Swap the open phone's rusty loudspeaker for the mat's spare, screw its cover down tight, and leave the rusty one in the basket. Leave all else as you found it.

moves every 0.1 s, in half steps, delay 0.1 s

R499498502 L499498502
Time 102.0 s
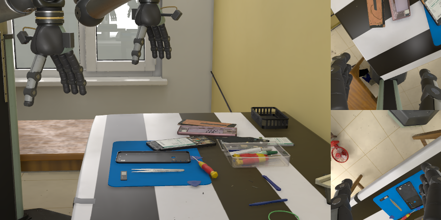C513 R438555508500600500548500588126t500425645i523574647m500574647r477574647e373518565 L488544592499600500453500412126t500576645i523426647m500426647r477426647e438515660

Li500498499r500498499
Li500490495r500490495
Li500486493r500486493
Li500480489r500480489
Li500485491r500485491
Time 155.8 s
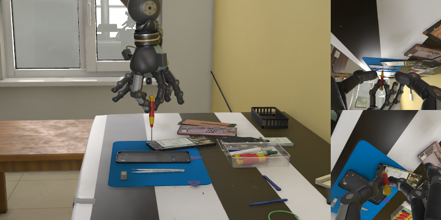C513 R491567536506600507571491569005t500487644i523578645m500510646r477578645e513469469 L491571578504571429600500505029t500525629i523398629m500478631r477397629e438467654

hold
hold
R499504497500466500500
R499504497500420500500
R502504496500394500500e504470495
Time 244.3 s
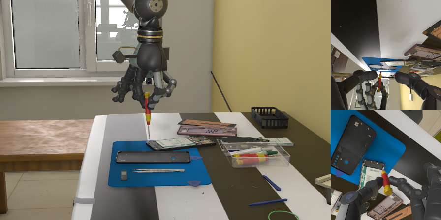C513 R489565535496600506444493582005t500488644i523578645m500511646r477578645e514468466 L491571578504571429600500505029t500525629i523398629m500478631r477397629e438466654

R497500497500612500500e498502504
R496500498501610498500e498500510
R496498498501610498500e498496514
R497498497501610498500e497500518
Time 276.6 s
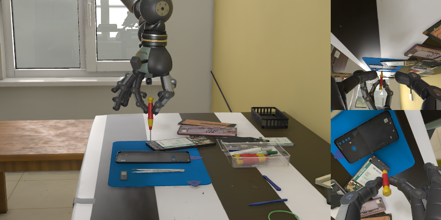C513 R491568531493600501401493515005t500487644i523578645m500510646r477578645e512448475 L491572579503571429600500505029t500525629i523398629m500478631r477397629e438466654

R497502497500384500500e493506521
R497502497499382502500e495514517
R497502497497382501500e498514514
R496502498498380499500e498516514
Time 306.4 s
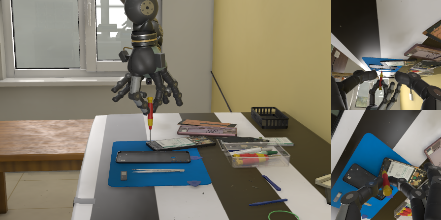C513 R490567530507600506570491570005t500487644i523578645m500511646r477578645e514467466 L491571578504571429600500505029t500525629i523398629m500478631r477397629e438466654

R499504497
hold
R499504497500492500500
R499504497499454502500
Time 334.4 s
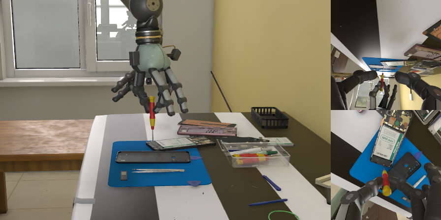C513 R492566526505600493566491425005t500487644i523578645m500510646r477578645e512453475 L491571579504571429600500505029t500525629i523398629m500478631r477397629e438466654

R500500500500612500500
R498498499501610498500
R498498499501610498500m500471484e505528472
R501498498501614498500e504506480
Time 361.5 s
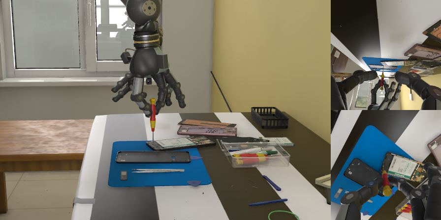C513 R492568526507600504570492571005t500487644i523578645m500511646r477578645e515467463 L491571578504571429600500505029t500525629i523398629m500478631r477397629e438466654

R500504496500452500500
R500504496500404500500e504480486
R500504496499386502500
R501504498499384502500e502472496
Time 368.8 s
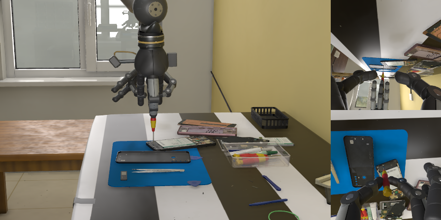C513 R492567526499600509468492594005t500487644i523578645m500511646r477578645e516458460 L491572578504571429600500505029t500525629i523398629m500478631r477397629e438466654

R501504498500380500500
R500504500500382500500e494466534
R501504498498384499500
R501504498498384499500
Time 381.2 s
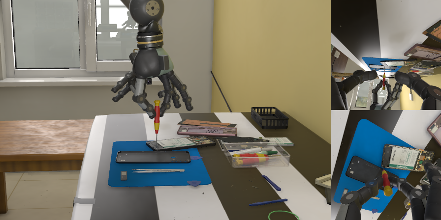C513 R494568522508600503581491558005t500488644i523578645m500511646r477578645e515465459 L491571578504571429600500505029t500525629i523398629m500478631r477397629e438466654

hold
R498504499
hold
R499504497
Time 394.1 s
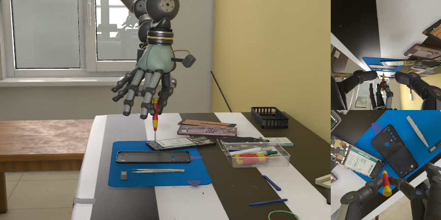C513 R494566522492600494436491424005t500487644i523578645m500510646r477578645e515461464 L491571578504571429600500505029t500525629i523398629m500478631r477397629e438466654

R499500497500616500500e501530457
R499500497503616499500e502506466
R497498497501616498500
R497498497500616500500e499518467
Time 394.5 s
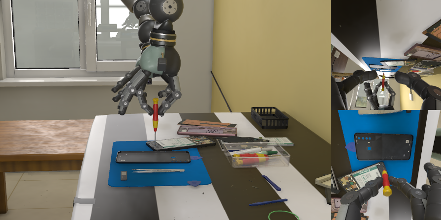C513 R494566522490599503400490500005t500487644i523578645m500510646r477578645e515466455 L491571578503571429600500505029t500525629i523398629m500478631r477397629e438466654

R497498497502614501500
R497498497501616498500
R496498498501618498500
R496500498501616498500e496526490
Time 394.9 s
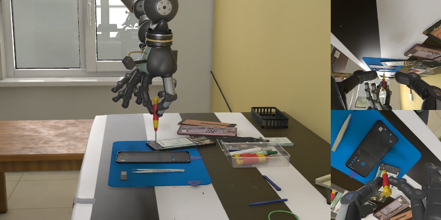C513 R494566522496599509436490576005t500487644i523578645m500510646r477578645e515471448 L491571578503571429600500505029t500525629i523398629m500478631r477397629e438466654

R496500498502614501500
R496498498502614501500e500498515
R496498498500610500500e503486528
R498498499501610498500e504476536
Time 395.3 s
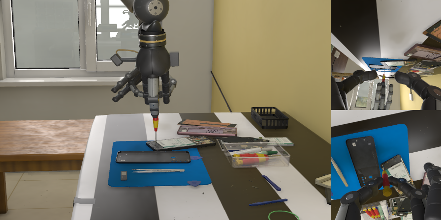C513 R494566522504599510515489598005t500487644i523578645m500510646r477578645e514475448 L491572578503571429600500505029t500525629i523398629m500478631r477397629e438466654

R496498498501606498500e503478538
R498496499501574498500e503480529
R498498499500534500500
hold
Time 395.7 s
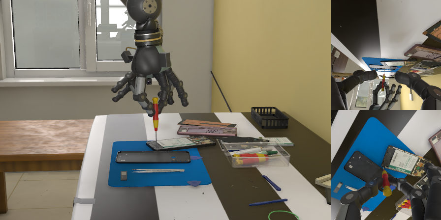C513 R494566522510599505570489570005t500487644i523578645m500510646r477578645e515471455 L491572579503571429600500505029t500525629i523398629m500478631r477397629e438466654

hold
R498504495e501498498
R496510494e501492503
R497510497e501488507
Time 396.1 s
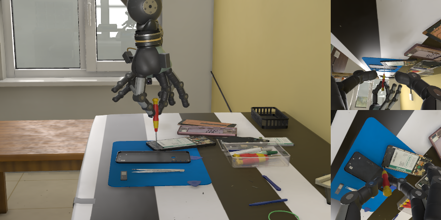C513 R494567522509599505571490569005t500487644i523578645m500510646r477578645e515470456 L491571578504571429600500505029t500525629i523398629m500478631r477397629e438466654

R498508499e501490507
Re501494503
hold
hold
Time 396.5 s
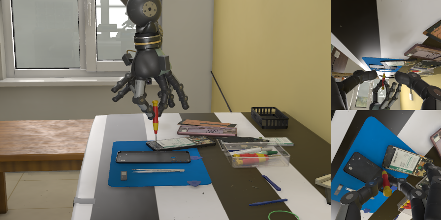C513 R494568522509599505571490570005t500487644i523578645m500510646r477578645e515468457 L491571578504571429600500505029t500525629i523398629m500478631r477397629e438466654

hold
R500504496500452500500
R501504494499404502500e502484479
R501504494499386502500
R502504496500384500500e502472490
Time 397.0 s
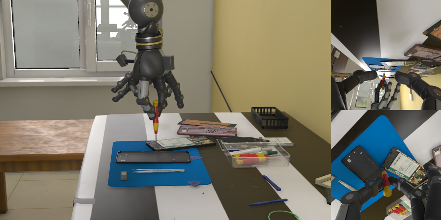C513 R494568521507599508543490590005t500487644i523578645m500510646r477578645e516466455 L491572578504571429600500505029t500525629i523398629m500478631r477397629e438466654

R503504497500382500500
R503504499499382502500
R503504499499384502500e501472513
R501504498500382500500
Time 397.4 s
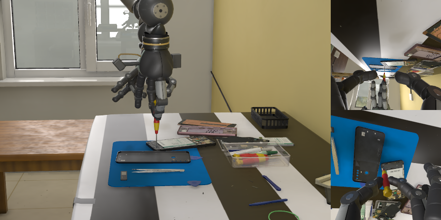C513 R494568522498599510459490591005t500487644i523578645m500510646r477578645e516459453 L491572578504571429600500505029t500525629i523398629m500478631r477397629e438466654

R500504500500382500500
R500504500499382502500e495470541
R500504500499384502500
R499504502500382500500e489468556
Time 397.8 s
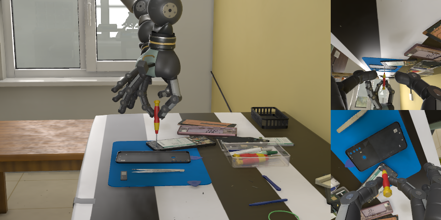C513 R495568522491599505404490528005t500487644i523578645m500510646r477578645e515452459 L491571578504571429600500505029t500525629i523398629m500478631r477397629e438466654

R499504502500382500500
R497504501498384499500e487480555
R496504500498382499500e491498542
R496504500499382502500e495514528
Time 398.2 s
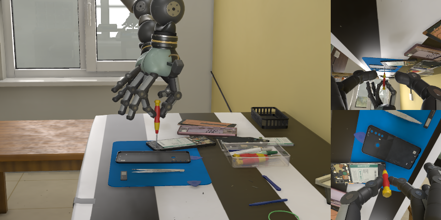C513 R495568523491600496424490436005t500487644i523578645m500510646r477578645e513445473 L491571579504571429600500505029t500525629i523398629m500478631r477397629e438465654

R494504499499382502500e494516524
R494504499500382500500e496516520
R494502499500382500500e499518513
R493504497500382500500e498520510
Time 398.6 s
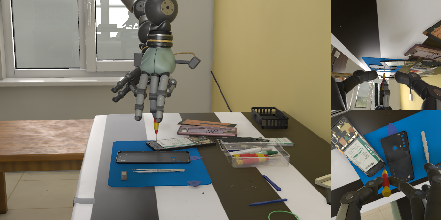C513 R494568523498600490500490400005t500487644i523578645m500510646r477578645e512448476 L491571578504571429600500505029t500525629i523398629m500478631r477397629e438466654

R493504497498382499500e502530501
R493502495498384499500e504518495
R495504496499384502500e504514491 Le503498499
R496504494499382502500
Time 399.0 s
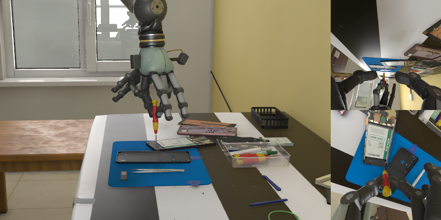C513 R494568523506599491569490428005t500487644i523578645m500510646r477578645e512450476 L491571579504571429600500505029t500525629i523398629m500478631r477397629e438466654

R496504494500380500500
R496504494500390500500
R496498494498432499500
R498492495500482500500
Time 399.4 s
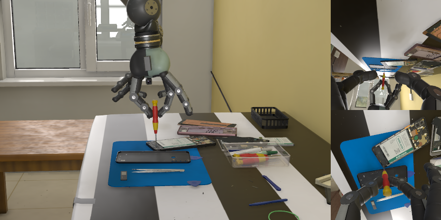C513 R493568522510599498599490504005t500487644i523578645m500510646r477578645e512447475 L491571578504571429600500505029t500525629i523398629m500478631r477397629e438466654

R500492500500542500500
R499492502500590500500
R497494501502612501500
R499496502503616499500
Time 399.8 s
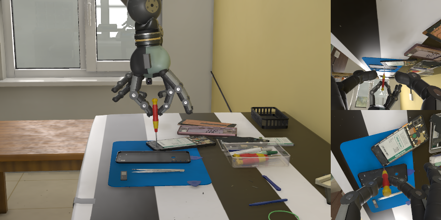C513 R494567522509599495598490481005t500487644i523578645m500510646r477578645e512448475 L491571578503571429600500505029t500525629i523398629m500478631r477397629e438466654

R502498501501616498500
R502500501500618500500t500519491m500471484e504526491
R503500499501618498500
R501498498501614498500
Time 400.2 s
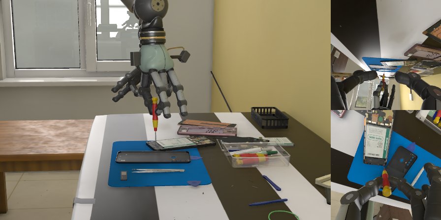C513 R494566523502600490548491413005t500487644i523578645m500510646r477578645e513454472 L491571578504571429600500505029t500525629i523398629m500478631r477397629e438466654

R499498497501616498500
R502498496503616499500
R502500496503616499500e505508472
R500500496500616500500
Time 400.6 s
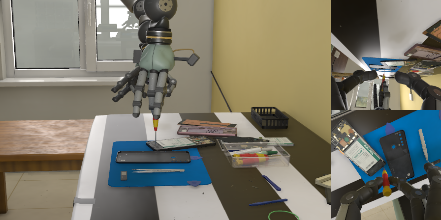C513 R494566523495600492464491407005t500487644i523578645m500510646r477578645e515462465 L491571578504571429600500505029t500525629i523398629m500478631r477397629e438466654

R500498496500616500500e503520462
R500498496503616499500
R498500495501616498500
R496500494500616500500
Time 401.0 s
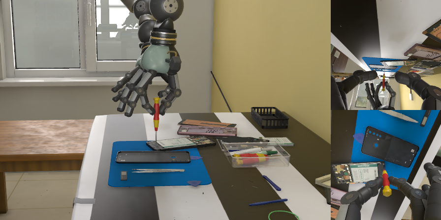C513 R495566522490600500406491468005t500487644i523578645m500510646r477578645e515465457 L491571579504571429600500505029t500525629i523398629m500478631r477397629e438466654

R497498497501616498500e500510470
R497498497501614498500e501498478
R495498496500616500500
R494498498502616501500
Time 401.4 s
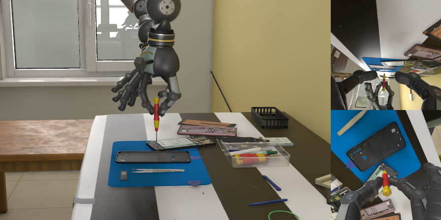C513 R495566522494600507415491551005t500487644i523578645m500510646r477578645e515469450 L491571578504571429600500505029t500525629i523398629m500478631r477397629e438466654

R496498498501616498500e496524494
R496498498501616498500
R496498498501610498500e500502515
R494500498500608500500e502488525
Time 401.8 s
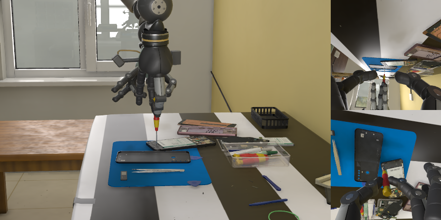C513 R494566522501600510485491598005t500487644i523578645m500510646r477578645e514474448 L491571578503571429600500505029t500525629i523398629m500478631r477397629e438466654

R496498500500608500500e505474535
R497498501501608498500e502484536
R498498499501576498500
R496498498500534500500
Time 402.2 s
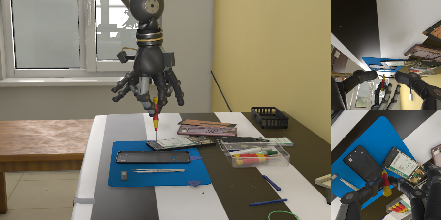C513 R494566522508600506561491579005t500487644i523578645m500510646r477578645e515471455 L491572578503571429600500505029t500525629i523398629m500478631r477397629e438466654

hold
hold
R499504497e502494501
R499510497e502488505
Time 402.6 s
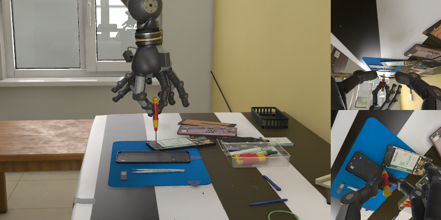C513 R494566522508600504572491569005t500487644i523578645m500510646r477578645e515471456 L491572578503571429600500505029t500525629i523398629m500478631r477397629e438466654

R499510497e502488505
R498508499e502488505
Re501492503
hold
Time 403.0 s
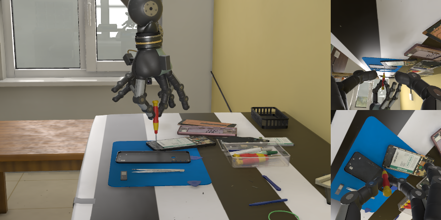C513 R494568522508600504572491569005t500487644i523578645m500510646r477578645e515468457 L491571578504571429600500505029t500525629i523398629m500478631r477397629e438466654

hold
R499504497
R499504497500492500500
R500504496500452500500
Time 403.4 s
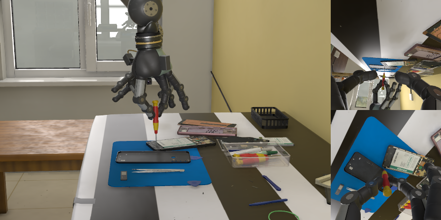C513 R494568522508600505570491571005t500487644i523578645m500511646r477578645e515468457 L491572578503571429600500505029t500525629i523398629m500478631r477397629e438466654

R501504494500408500500e503480482
R501504494500388500500
R500504496499384502500
R501504498499382502500e502474496
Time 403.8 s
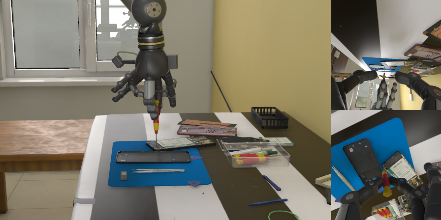C513 R494568521504600509514491599005t500487644i523578645m500511646r477578645e516465454 L491572578504571429600500505029t500525629i523398629m500478631r477397629e438466654

R503504499499382502500
R503504499500382500500
R501504498500380500500e499468522
R501504498499380502500
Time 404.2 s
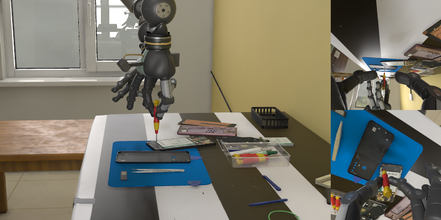C513 R494568522496600509434491574005t500487644i523578645m500511646r477578645e516459454 L491572578504571429600500505029t500525629i523398629m500478631r477397629e438466654

R500504500499382502500
R499504502500384500500
R500504500500382500500e490464554
R500504500499382502500
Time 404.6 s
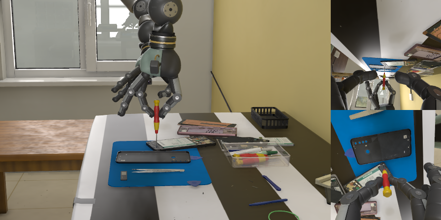C513 R495568522491600503400491497005t500487644i523578645m500511646r477578645e515451461 L491572578503571429600500505029t500525629i523398629m500478631r477397629e438466654

R498504499498382499500
R496504500500384500500e488490543
R496504500499382502500e493508527
R496504498499380502500e496522520
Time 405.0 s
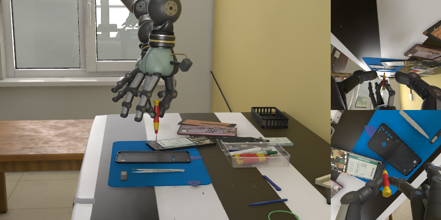C513 R495568522492600495438491422005t500487644i523578645m500511646r477578645e512444472 L491572579504571429600500505029t500525629i523398629m500478631r477397629e438466654

R496504498500382500500e496516520
R494504498500382500500e497514516
R493504497498382499500e504534500
R494504498500384500500e503530497
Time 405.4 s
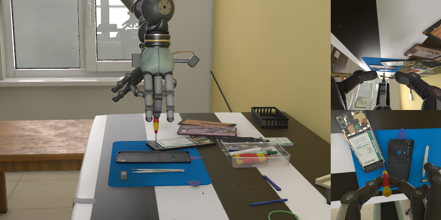C513 R494568522501600491532491406005t500487644i523578645m500511646r477578645e512449475 L491571579504571429600500505029t500525629i523398629m500478631r477397629e438466654

R494504498500382500500e501518498
R495504496500380500500e499504502 Le504500500
R495504496497382501500
R498504495498382499500
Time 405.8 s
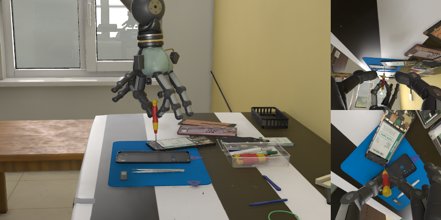C513 R494568522507600494588491454005t500487644i523578645m500511646r477578645e512450474 L491571578504571429600500505029t500525629i523398629m500478631r477397629e438466654

R498504495500392500500
R498498495499432502500
R500494496500480500500
R500492500502542501500
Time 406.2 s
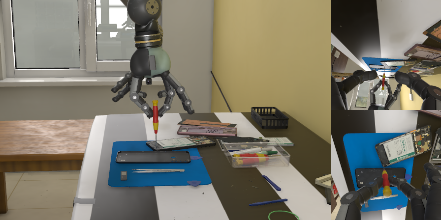C513 R494567522510600498599491513005t500487644i523578645m500511646r477578645e511444476 L491572578503571429600500505029t500525629i523398629m500478631r477397629e438466654

R497490501502592501500
R497494501500614500500
R499498502501616498500
R500500500501618498500
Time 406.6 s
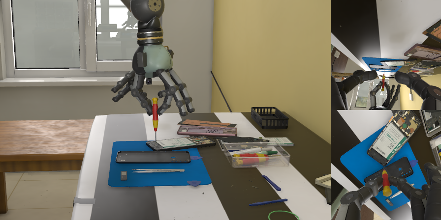C513 R494566522506600493586491449005t500487644i523578645m500511646r477578645e512448474 L491571578504571429600500505029t500525629i523398629m500478631r477397629e438466654

R501498498501614498500
R501498498501614498500e506528481 Le503498499
R501500498503616499500e507518479
R501500498503616499500 Le498504499
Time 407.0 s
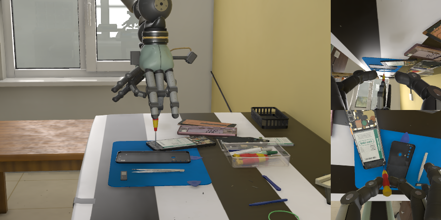C513 R494566522499600491516491402005t500487644i523578645m500511646r477578645e514455470 L491571578504571429600500505029t500525629i523398629m500478631r477397629e438466654

R502498496500616500500
R499498497500614500500
R500498496501616498500
R498500495503614499500
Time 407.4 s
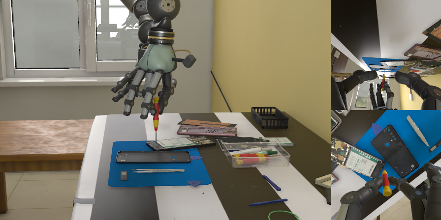C513 R494566522492600496427491432005t500487644i523578645m500511646r477578645e515463461 L491571578504571429600500505029t500525629i523398629m500478631r477397629e438466654

R498500495503614499500e501522461
R497498497500616500500e502502470
R497498497500616500500
R497498497501616498500e498520473
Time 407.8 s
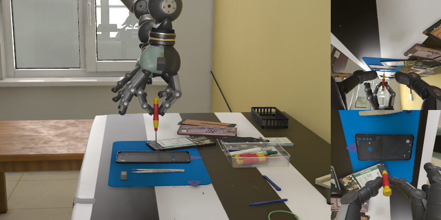C513 R494566522492600504401491512005t500487644i523578645m500511646r477578645e515467453 L491572578504571429600500505029t500525629i523398629m500478631r477397629e438466654

R497500497501616498500
R497500497500618500500
R497498497500616500500
R496498498501612498500e498510499
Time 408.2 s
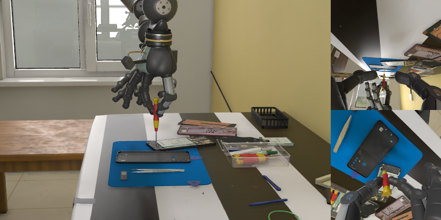C513 R494566521496600508437492577005t500487644i523578645m500511646r477578645e515471449 L491571578503571429600500505029t500525629i523398629m500478631r477397629e438466654

R496498500501610498500e502492512
R496498500501612498500e502494516
R496498500501612498500e503488523
R496498498502610501500e502484527
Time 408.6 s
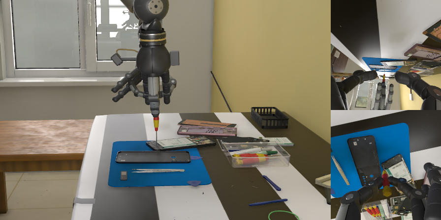C513 R494566522504600508515492599005t500487644i523578645m500511646r477578645e515472451 L491572578503571429600500505029t500525629i523398629m500478631r477397629e438466654

R498498499502608501500e502478531
R498498499501580498500
hold
R499498497500508500500
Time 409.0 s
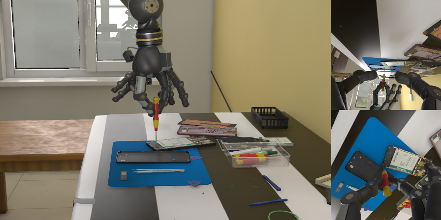C513 R494566522508600504572491569005t500487644i523578645m500511646r477578645e515469456 L491572579503571429600500505029t500525629i523398629m500478631r477397629e438466654

hold
hold
R496504498e500494504
R498508499e501488509
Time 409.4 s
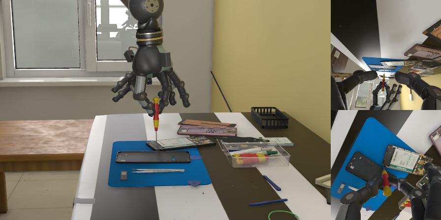C513 R494566522508600504573492568005t500487644i523578645m500511646r477578645e515469456 L491571578504571429600500505029t500525629i523398629m500478631r477397629e438466654

R499510497e501488507
R499510497e501488509
hold
hold
